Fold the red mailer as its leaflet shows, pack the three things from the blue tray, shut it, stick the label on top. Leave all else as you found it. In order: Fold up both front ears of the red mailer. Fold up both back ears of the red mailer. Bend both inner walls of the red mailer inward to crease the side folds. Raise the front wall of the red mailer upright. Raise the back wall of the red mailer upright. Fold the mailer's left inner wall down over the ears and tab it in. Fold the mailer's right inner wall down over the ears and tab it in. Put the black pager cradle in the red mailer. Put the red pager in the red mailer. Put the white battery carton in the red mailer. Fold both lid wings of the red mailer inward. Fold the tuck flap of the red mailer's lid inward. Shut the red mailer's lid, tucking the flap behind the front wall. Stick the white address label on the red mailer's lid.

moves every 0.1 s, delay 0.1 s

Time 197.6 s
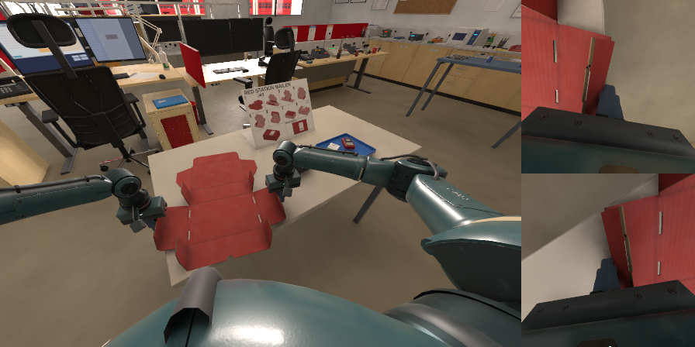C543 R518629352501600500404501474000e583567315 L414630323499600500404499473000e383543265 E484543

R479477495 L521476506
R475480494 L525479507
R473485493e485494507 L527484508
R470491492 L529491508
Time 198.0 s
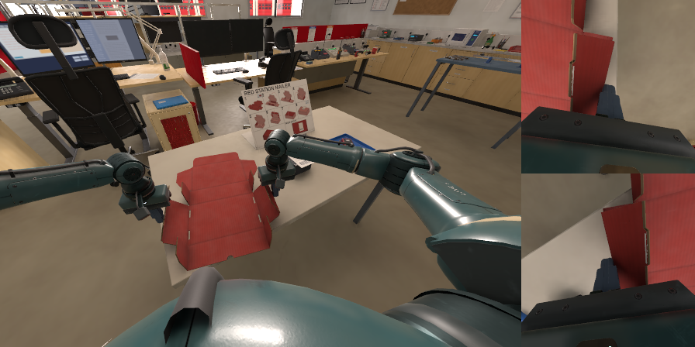C543 R511619350501600500404501474000e580564318 L421619326499600500404499473000e384538267 E484543

R471495493 L529495509
R472495493 L528496508
R475498493 L525498507
R484499496 L515500504
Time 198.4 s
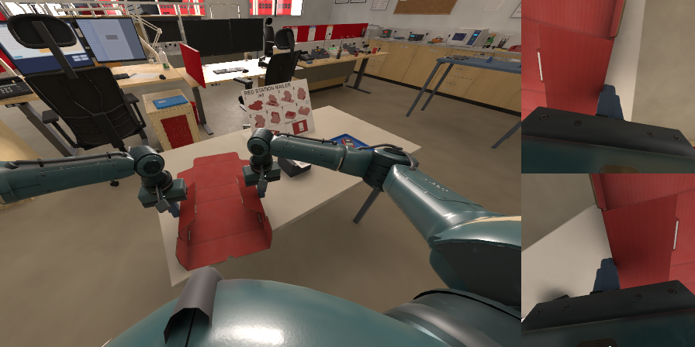C543 R499618346500600500404500473000e571564320 L434618329500600500404500473000e390538273 E484543

hold
L501499500
hold
hold
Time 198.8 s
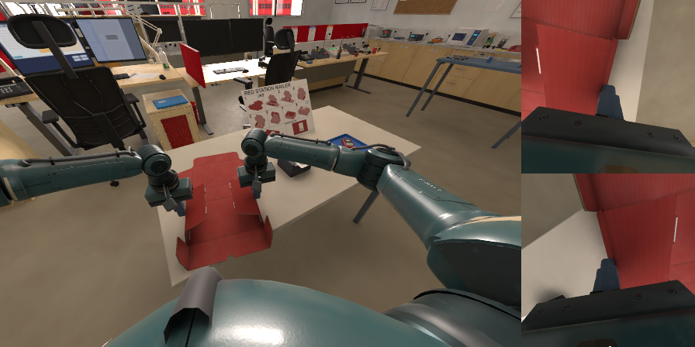C543 R496618346500600500404500473000e568564321 L436618329500600500404500473000e392538275 E484543

R522501506 L479500495500500500540e488496488
R545502512 L457501488500500500540e477496477
R553503512 L450503485500500500540e474497471
R551503508500499500500 L451505484500500500540
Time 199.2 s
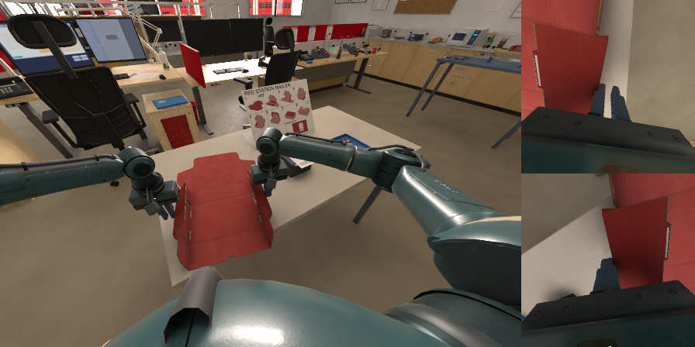C543 R509618349500600500404500473000e576563319 L424618326500600500404500473017e387538269 E484543

R539502497499494500500 L458501481500502500540
R525499487499488500500 L467496475500505500540
R515498479499484499500 L486492467500510500540
R511499475499482499500 L504490461500515500540
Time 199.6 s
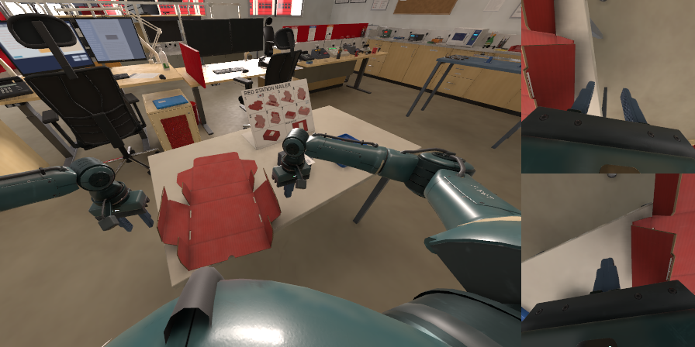C543 R524618347499600499408499461000e591561313 L408618316500600500402500478053e376537255 E484543

R510501473499481500500 L513489459500517500536e488492472
R509501473498481500500e515495492 L515490459499518501500e490493476
R507500473498482500500 L517491464499519500500e494496482
R504500474498481500500 L521492471499519499500
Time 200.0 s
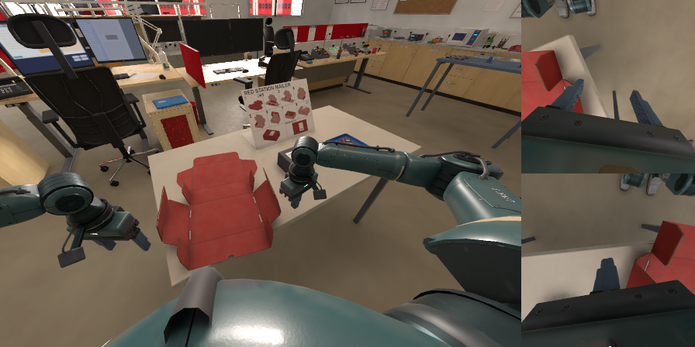C543 R528618335500600498423499436000e598560309 L414613298500600500400500505089e371534243 E484543

R501502474498481500500 L525495482499518500500
R499503475499482500500 L528496493499517500500
R496504476499482501500 L531498500499517499500
R493504476498481501500 L533499504499518499500
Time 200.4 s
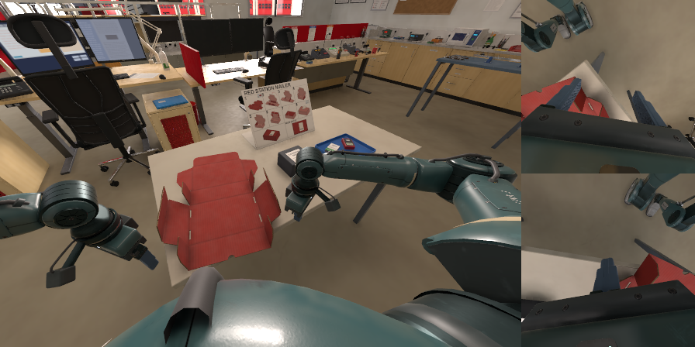C543 R529619323501600497444498417000e601559307 L425610292500600499405500532093e371533243 E484543

R490505476498481500500 L534499505499518499500e515496532
R489506476498481500500 L535499506499518499500e517497532
R488506477499482501500 L535499506500518499500e519498531
R488505478499482501500 L534500506500518499500e521498530
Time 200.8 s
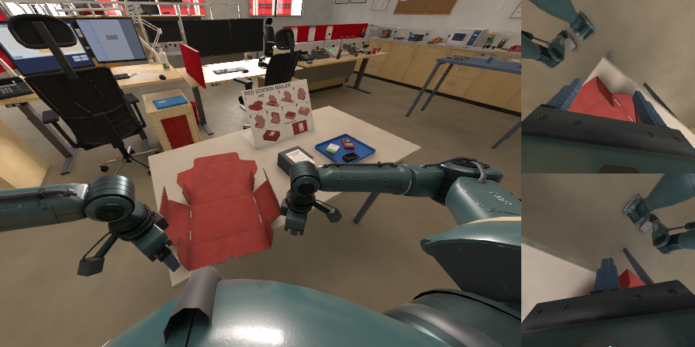C543 R524622312502600494471495404000e599561308 L440610294501600498418502557093e378532257 E484543

R487505481498481501500 L533503508499517499500
R485506485498481501500 L532507509499517499500
R483506490499482501500 L532512512499518499500
R482506494499482501500 L532517515499518498500
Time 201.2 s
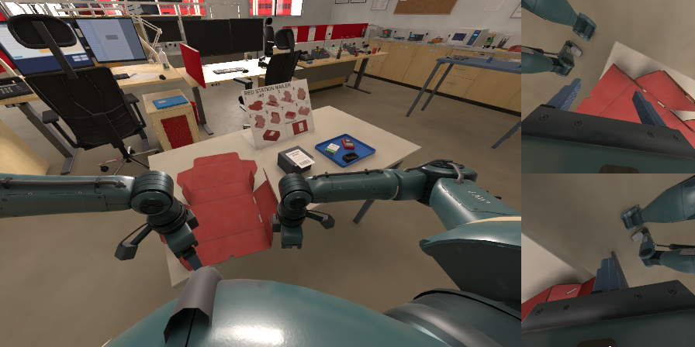C543 R518624305502600493499493400000e593565310 L455613298501600496437503577093e388533271 E484543

R480506497498481501500 L531522516499518498500
R481506498498482501500 L530524517500518498500
R489504499499490501500 L530525518500518498500e531516520
R496501500500497501500e497498503 L528523517500516499500
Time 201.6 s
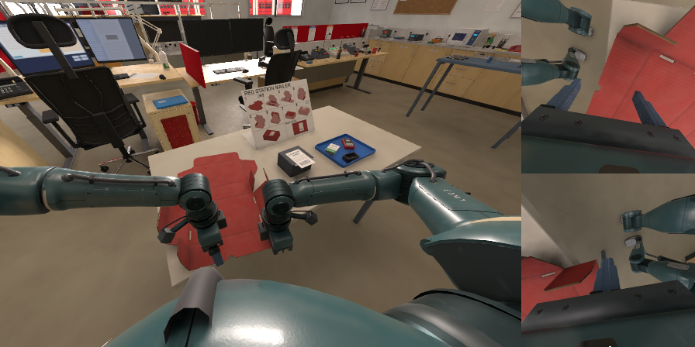C543 R510627303503600491526491404000e584568314 L469622305502600494461506592093e401540282 E484543

L518514510500510499500
L506504503
hold
hold
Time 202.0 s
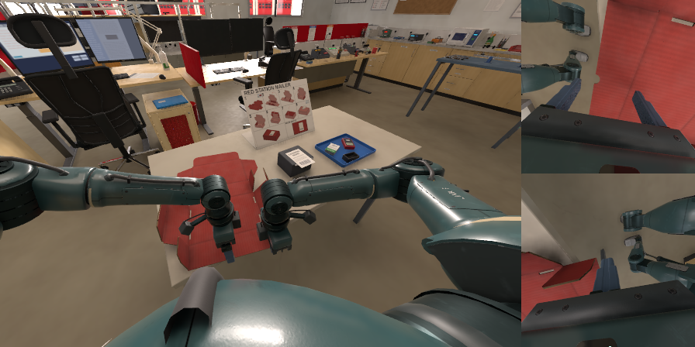C543 R510626303502600491527491404000e583567315 L475627309502600493473507596093e410544287 E484543

R501500502 L501512502
R501500504 L501523504
R500500506 L501522503
R499500506 L501514501
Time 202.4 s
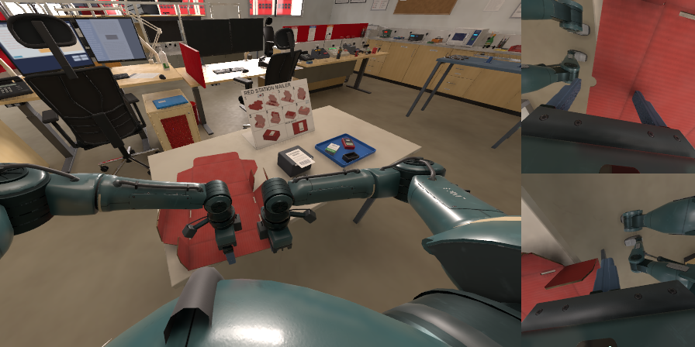C543 R510626304502600491527491404000e584567315 L476633310502600493473507596093e411547287 E484543

R499500507 L500508499
R499500509 L500508499
R498494510
R497488511
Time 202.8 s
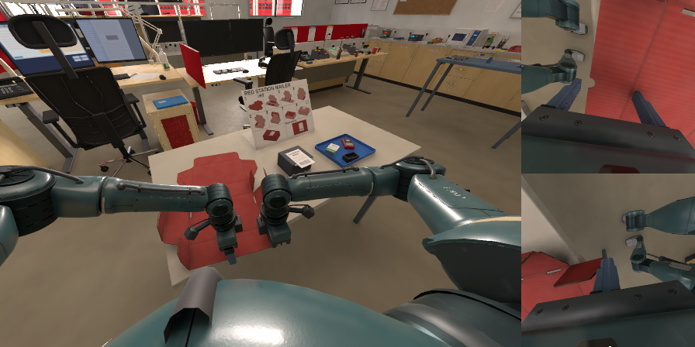C543 R509626308502600491527491404000e583566315 L476634311501600496472505596092e412549288 E484543

R496485513499500500500
R496485515
R496485517
R495487519500500499500
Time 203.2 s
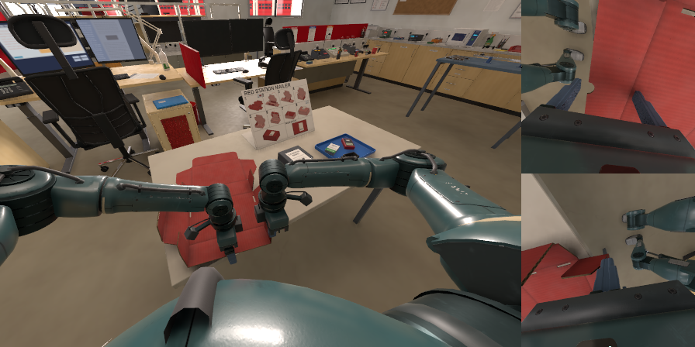C543 R508619313502599490527490404000e582563317 L476634311501600497472504596093e412549288 E484543

R494489520
R494491521500500500500
R494494522
R494496523500500500500
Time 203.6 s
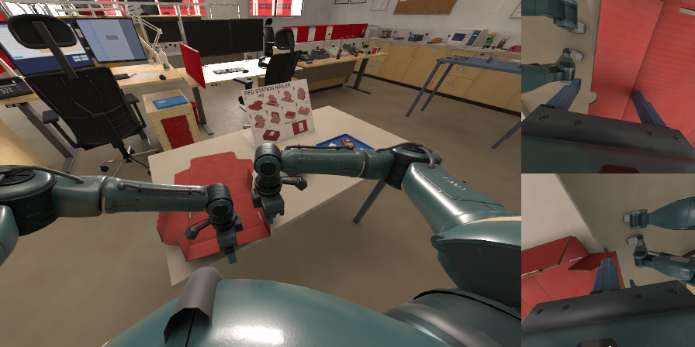C543 R506615321503599489527488404000e579561319 L476634312501600497472503596094e412549288 E484543

R494499523
R494502523500501500500
R494505522499500500500
R494508521
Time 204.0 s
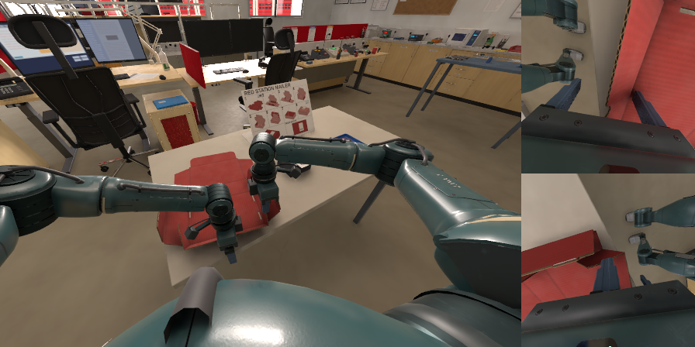C543 R503614330503599487527487404000e575559321 L476634312501600497473503596093e412549288 E484543

R494511520
R495513518
R498511511499500499500
hold
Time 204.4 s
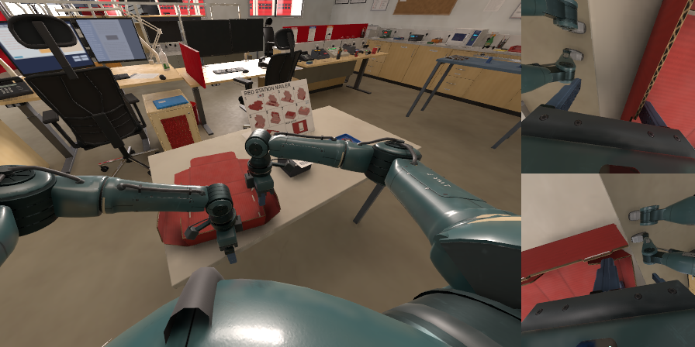C543 R501616337503599487527487405000e571560322 L476634312501600497473503596093e412549288 E484543

hold
R501504499500500500500
hold
L499506496496500499460
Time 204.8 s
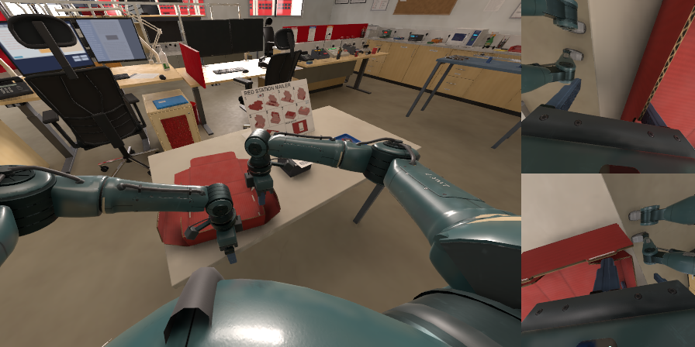C543 R500617338503599487527487405000e570560322 L476634312501600497473503596093e412549288 E484543

L499502499498500500460
L498498503500500500460
L497494505501500500460
L497491508502500501460
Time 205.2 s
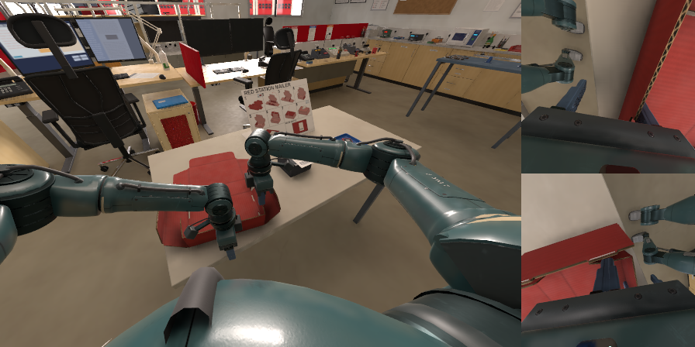C543 R500617338503599487527487405000e570560321 L475634312501600498473502596071e412548287 E484543

L498494509502500501460
L498497509501500500460
L497499508500500500460
R499502502501500500500 L497500508500500500461
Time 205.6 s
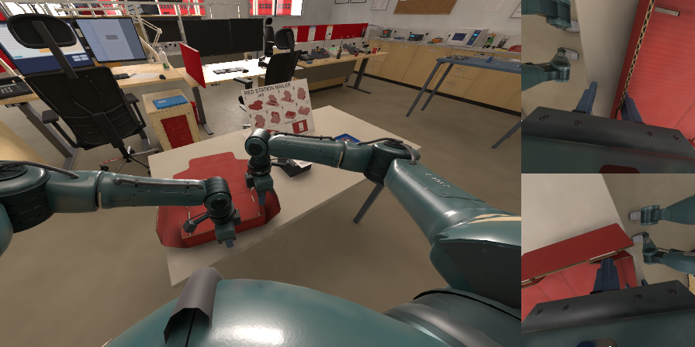C543 R500617338503599487527486405000e570560321 L474631316500600500473500596040e412547287 E484543

R493492516505500501500 L498501508
R485481532509500502500e487485506 L498501508
R483484544509500502500 L499501505
R484494552508500502500 L500502501
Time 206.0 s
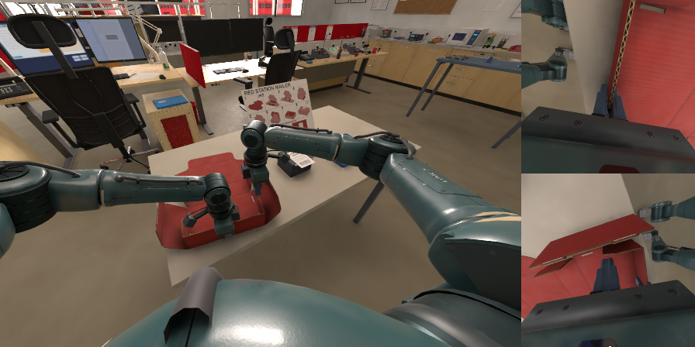C543 R496612348501600496527496404000e567557323 L473631320500600501472499596004e412547287 E484543

R485499555508500502500
R485500555509500502500 L500502500
R486501554509500502500 L500503500
R487504552508500502500
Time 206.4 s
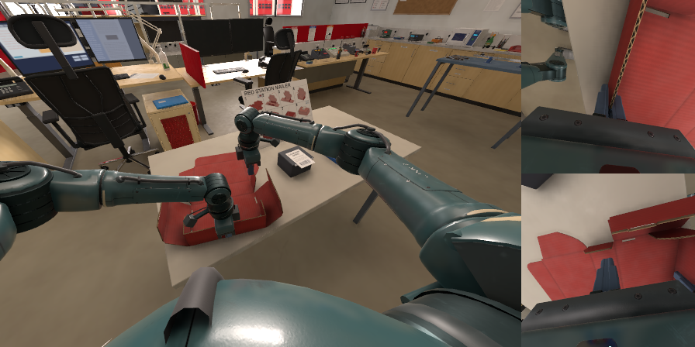C543 R489611371498600507527508404000e554555325 L473632320500600501473499596003e412547288 E484543

R491514544506500502500 L500504500
R495524535505500502500
R500529522504500501500
R503532508
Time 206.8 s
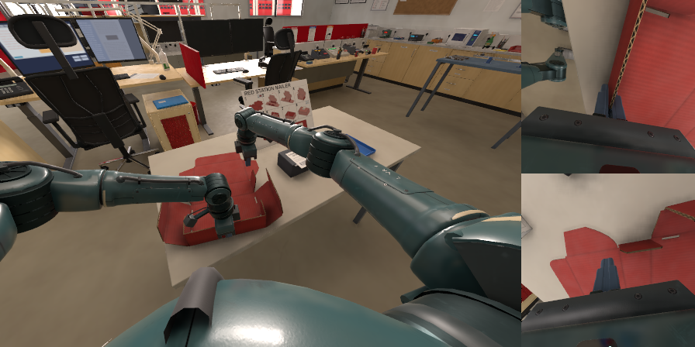C543 R486618389495599515526516405000e537555323 L473632320500600501473499596003e412547288 E484543

R504526500
R502512498501500500500
hold
hold
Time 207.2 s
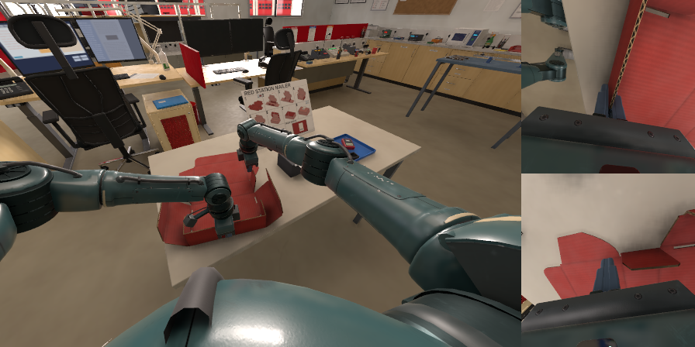C543 R487626389496599517526517405000e534559321 L473632320500600501473499596003e412547288 E484543

hold
R500501501
R501501500
R504501495
R507500491e527499505
R507494489e527497506
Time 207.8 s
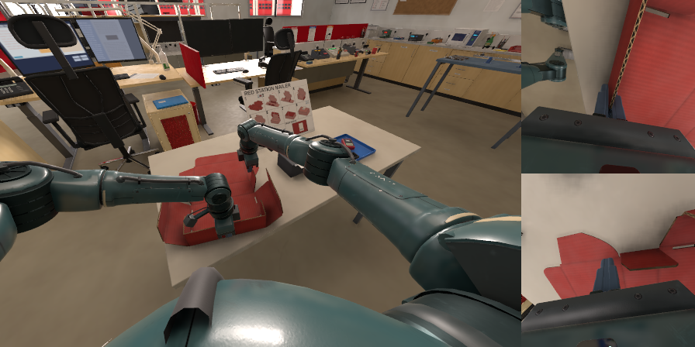C543 R488626388496598517526517405000e537559322 L473632320500600501473499596003e412547288 E484543

R505487489500500501500
R504485488
R504485487500500500500
R503487485500500500500
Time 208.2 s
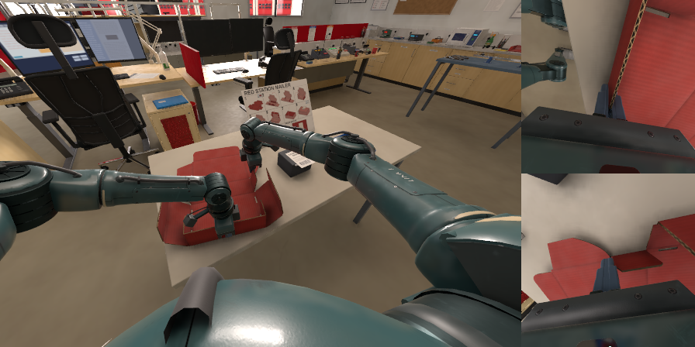C543 R490621383495598518526519405000e549558324 L473631320500600501473499596003e412547288 E484543

R504489483500500500500
R505491481500500500500 L499504501
R505492480
R504495479499500500500
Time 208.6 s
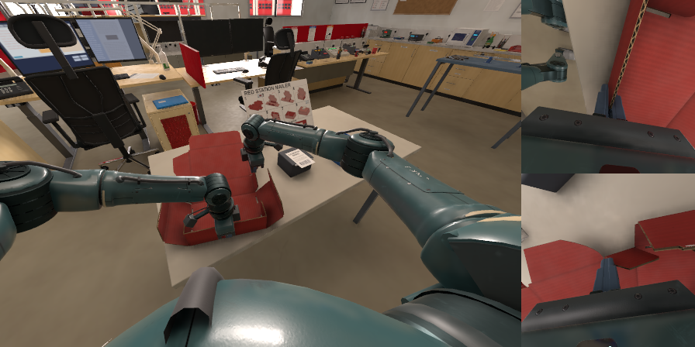C543 R492616377495598520526521406000e558556324 L473631320500600501474499597003e412547288 E484543

R504498479
R504501479500500500500
R504503478
R504506478e511500498
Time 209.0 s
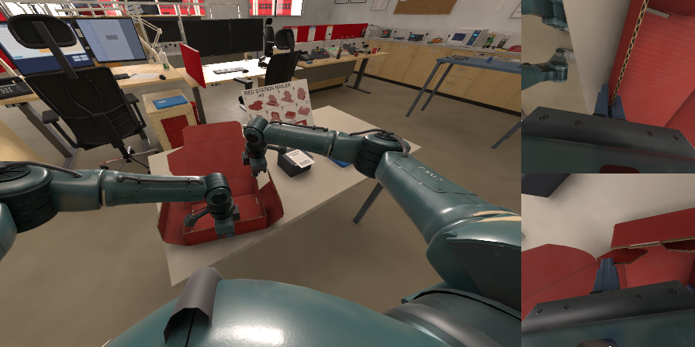C543 R494613368494598521525522406000e565556323 L473631320500600500474500597003e412547288 E484543

R503508479
R503510481500500500500
R504512483
R503510489
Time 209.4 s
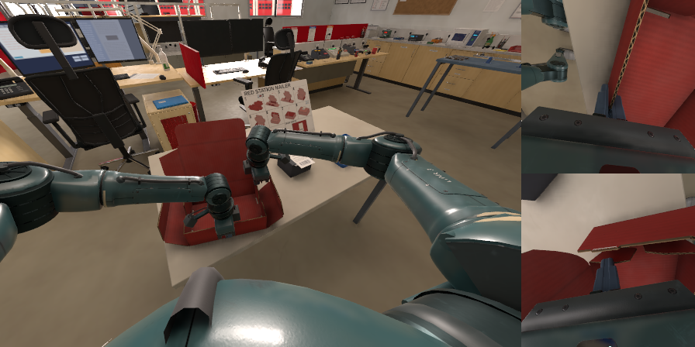C543 R496615359494597522525523406000e570557322 L473632320500600500474500597003e412547288 E484543

hold
R500504500
hold
R500503500499499500540
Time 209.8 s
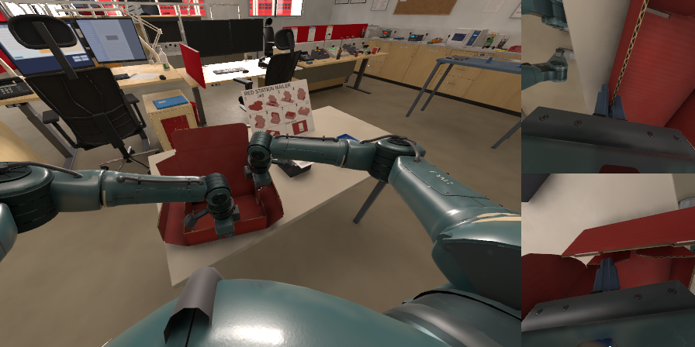C543 R497617356494597522525523406000e572558322 L473632320500600501474500597003e412547288 E484543

R500503499496499499540
R500502497493500498540
R501501494493500498540
R502500492493500498535
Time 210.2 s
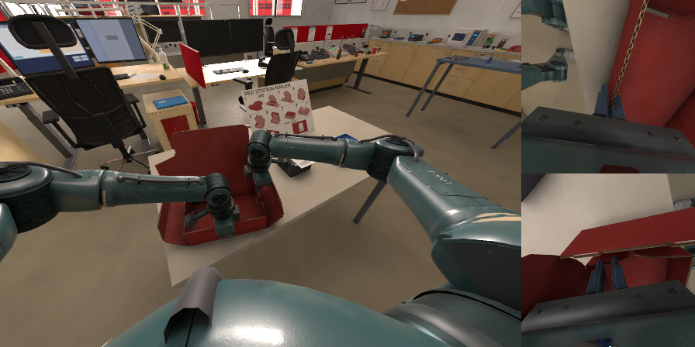C543 R497617355495598517526518405017e571558322 L473632320500600501474500597003e412547288 E484543

R502500492492500498500
R502500492493500498500
R502501491494500498500
R502502490494500498500
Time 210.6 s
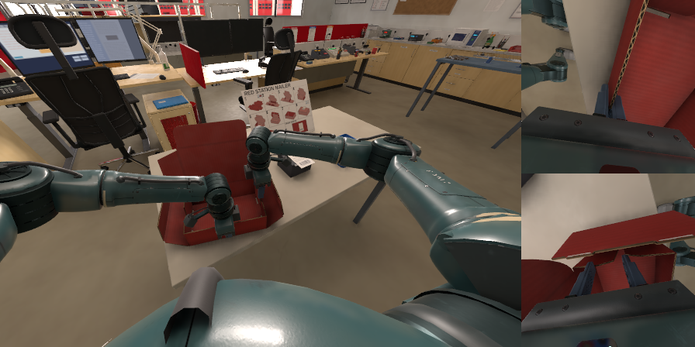C543 R498617352498600507526507404053e570558322 L473632320500600501474500597003e412547288 E484543

R503504491496500499500
R502505492497500499500
R502507494
R501508497
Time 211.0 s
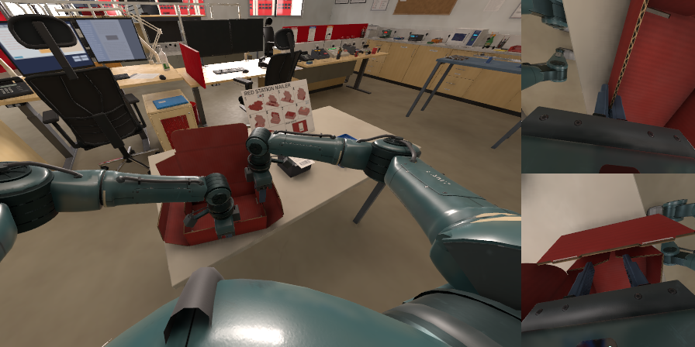C543 R499618348500600501526501404053e570559322 L473632320500600501474499597003e412547288 E484543

R501507499
hold
hold
L499503501499499500540
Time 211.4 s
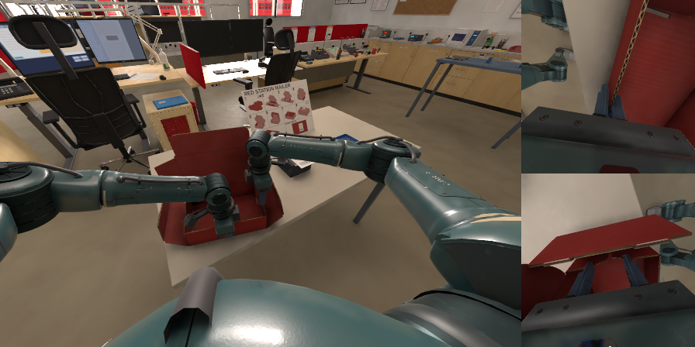C543 R499618347500600501526501404052e570559322 L473632320500600501474499597003e412547288 E484543

L499502501499499500540
L499500501499498500540
L500494500500499500540
L501475500500501500500e496481500
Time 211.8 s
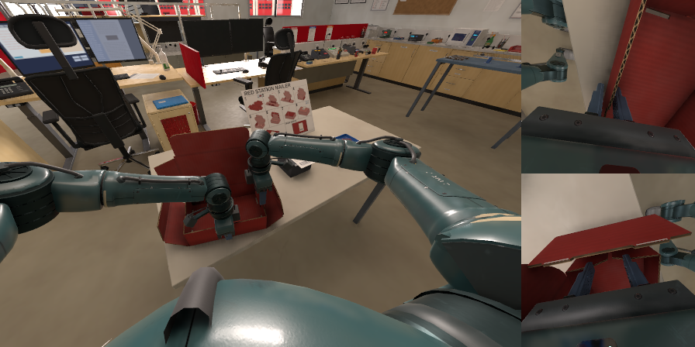C543 R499618347500600501526501404052e570559322 L473632320500600500473500596021e412547288 E484543

Re500500500 L502457500
L496455500500498498500
L488463499500493495500
L479472499500488492500
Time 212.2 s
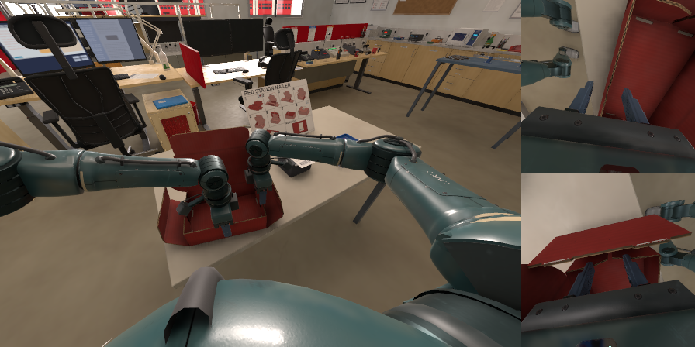C543 R499618347500600500526500404052e570559322 L473616319501600501472500596052e409537287 E484543

L474477500500485491500
L472480500499484491500
L472480500499484490500
L472481500500485490500
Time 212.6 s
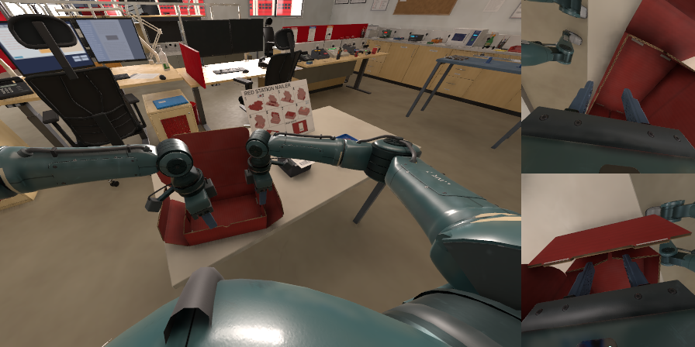C543 R499618347500600500526500404052e570559322 L462605319514599502453504588052e394534277 E484543

L471483500499485490500
L469486501498485490500
L467490502497485489500e478503469
L467492503496486488500e481503470
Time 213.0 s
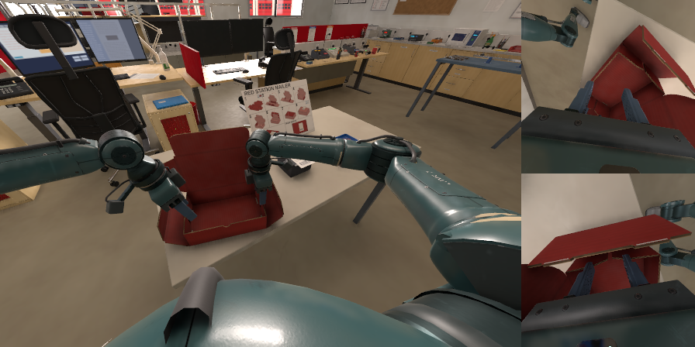C543 R499618347500600500526500404052e570559322 L449597318529596507435514575052e381534262 E484543

L466493503496486488500
L466493503496486489500
L467494503496487489500
L474497503497489491500
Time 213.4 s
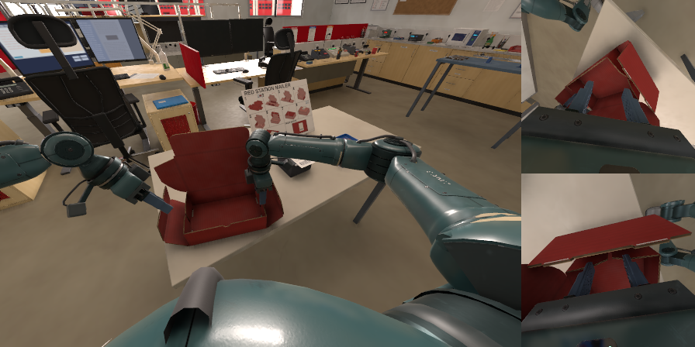C543 R499618347500600500526500404052e570559322 L436593319543590509426529560052e373537249 E484543

L481499503497491493500
L485501502497493494500
L484501502497493493500
L481504502495491491500
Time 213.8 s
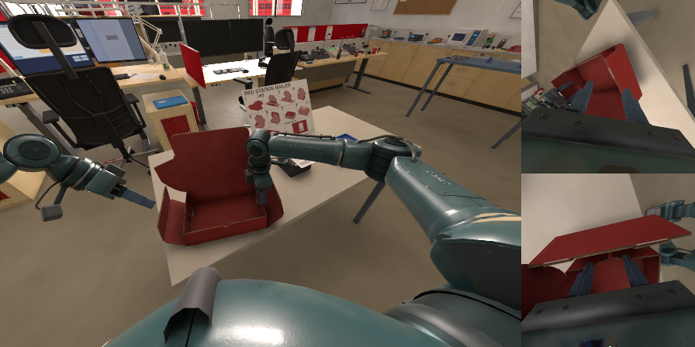C543 R499618347500600500526500404052e570559322 L425592319554584513422543545052e370539242 E484543

L480508503494490490500
L480511503493489489500
L480512503493488488500
L483514504493488488500
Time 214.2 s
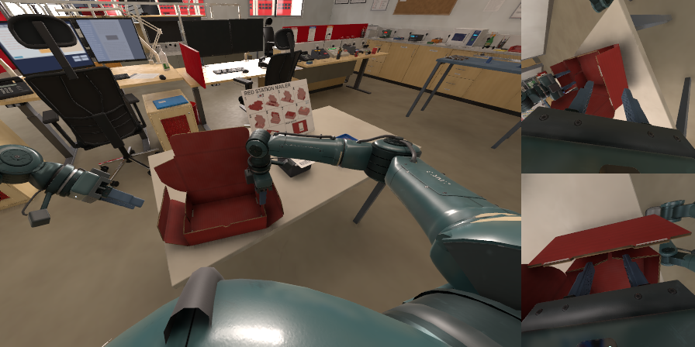C543 R499618347500600500526500404052e570559322 L416595320564576515424558529052e369543239 E484543

L487515504492490488500e501506501
L494514504493492490500e502506505
L499512504495494493500
L501513504495495494500
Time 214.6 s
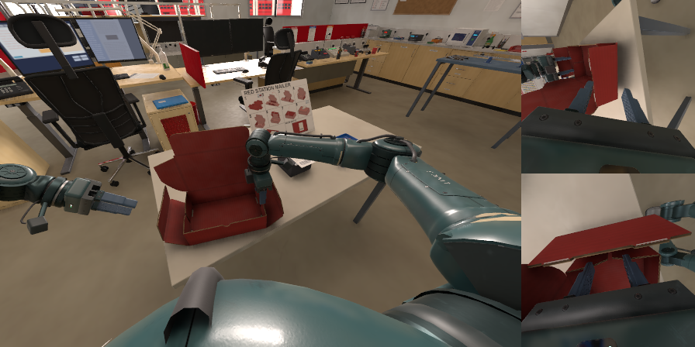C543 R499618347500600500526500404052e570558322 L410600322574565518433573511052e370546239 E484543

L501514504495494493500
L505518506493493490500
L511524508492493488500e508524509
L519529509494494487500e512536509
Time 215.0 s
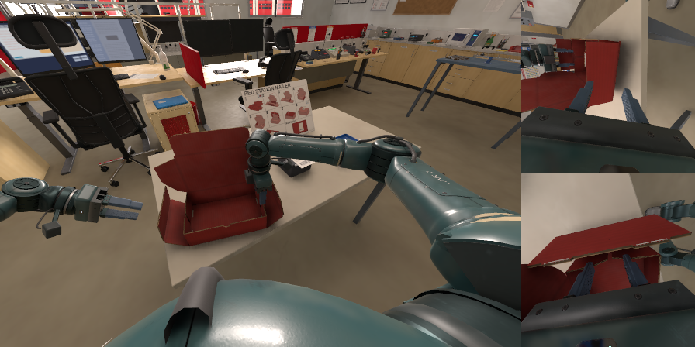C543 R499618347500600500526500404052e570559322 L412607323580557520442582498052e371552242 E484543

L525530509497495488500e514540507
L529521509499497491500e513532505
L530510508e510522503
L529502508500500500500e508514503
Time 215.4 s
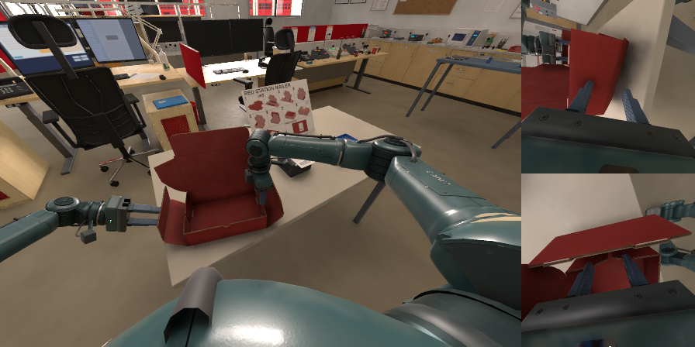C543 R499618347500600500526500404052e570558322 L422618327587543522458590490053e377567245 E484543

L528499507499500503500
L526497507498500507500
L522497506497500512500
L517498505498500515500
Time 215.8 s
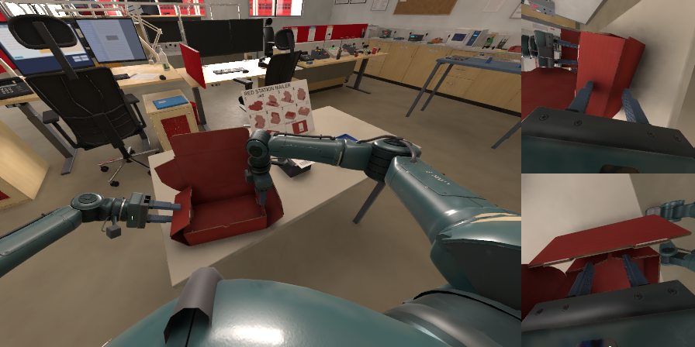C543 R499618347500600500526500404052e570559322 L434618330585547522454588488053e379570247 E484543

L513499504499500517500
L508501504501499518500
L505503503503499518500
L503504503503499518500
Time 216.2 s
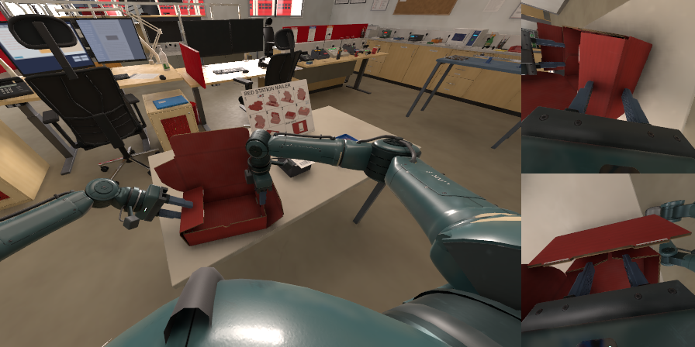C543 R499618347500600500526500404052e570559322 L440618332570568522433573487053e378562251 E484543

L502504503503499518500
L502504503504498518500e501481511
L502505503504497518500
L501506503504496518500
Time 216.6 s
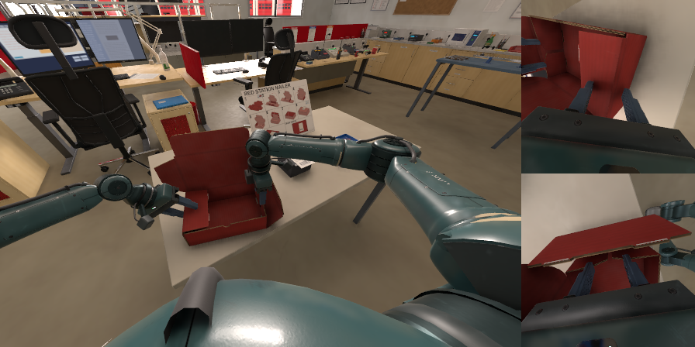C543 R499618347500600500526500404052e570559322 L441619333548583528416553488053e378554256 E484543

L500506504504496518500
L500505504504496517500
L500506504504495517500
L500508505505495517500
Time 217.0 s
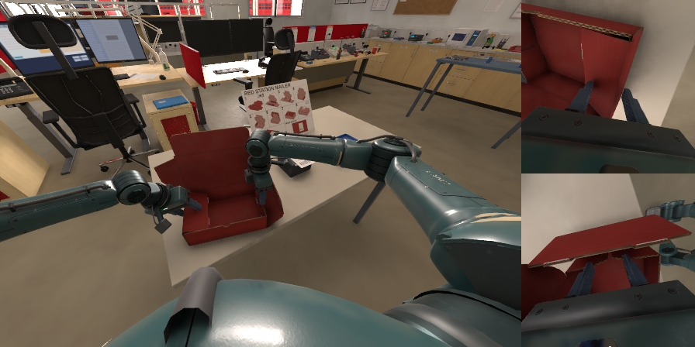C543 R499618347500600500526500404052e570559322 L442620334523590536406529486053e381550262 E484543

L499511506506494517500
L498513505506494515500
L497515504506495513500
L496515503504497508500e509506508
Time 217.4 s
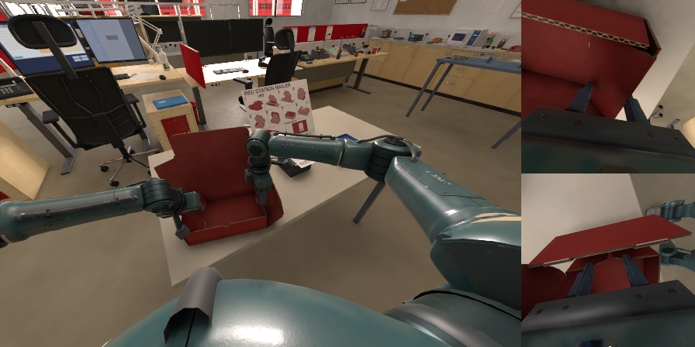C543 R499618347500600500526500404052e570559322 L441624336496589545403507479053e387551269 E484543

L496513501502498504500
L497508500
hold
hold
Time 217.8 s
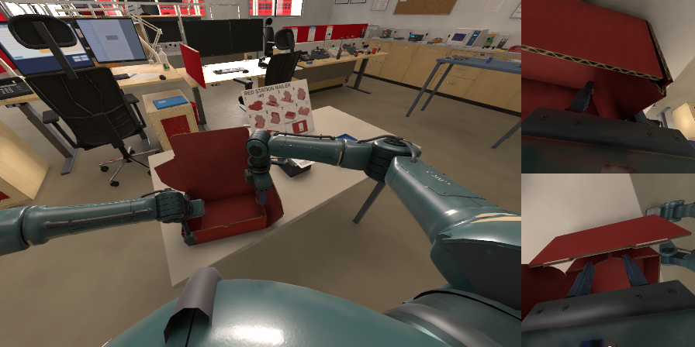C543 R499618347500600500526500404052e570559322 L440629337488586549403500475053e390554271 E484543

hold
L493501499500500500460
L488502498500500500460
L490502498500500500460
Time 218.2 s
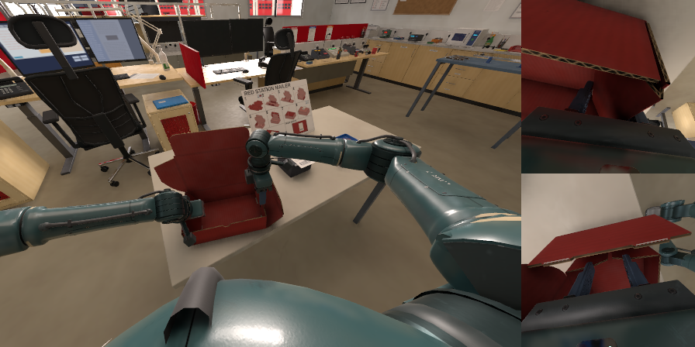C543 R499618347500600500526500404052e570559322 L439629336488586549403500475053e389554270 E484543

L494501500500500501464
hold
hold
L499500500500500500500
